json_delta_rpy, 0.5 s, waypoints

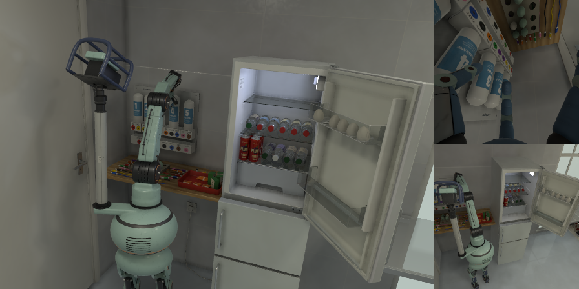R 622 11 474, 43 33 -84, -38 91 16, 101, tips 0 -54 146, 97 56 127, -7 4 147. Base. Camera -1518 -274 925, 95 -5 -31, -2 -100 7

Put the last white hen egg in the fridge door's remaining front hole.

{"arm": {"position": {"x": 60.4, "y": 64.6, "z": -174.5}, "rotation": {"roll": -5.8, "pitch": 7.0, "yaw": 1.6}, "thumb": {"thumb_x": 0.0, "thumb_y": -0.1, "thumb_z": 0.0}, "index": {"index_x": 0.7, "index_y": 0.3, "index_z": -0.8}, "middle": {"middle_x": 0.1, "middle_y": -0.1, "middle_z": 0.0}}, "base": {"forward": -0.1, "left": 0.0, "turn_left": 0.0}}
